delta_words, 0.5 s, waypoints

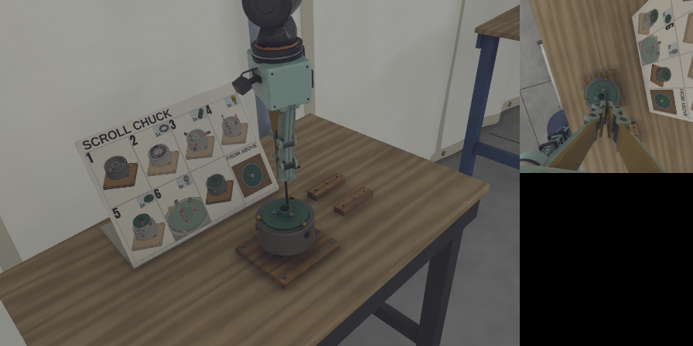R 8 533 803, 0 100 -1, -31 1 95, 4. Camera 1597, -5 56 83, 100 8 0

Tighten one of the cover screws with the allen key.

R up 1 cw 4 close 4
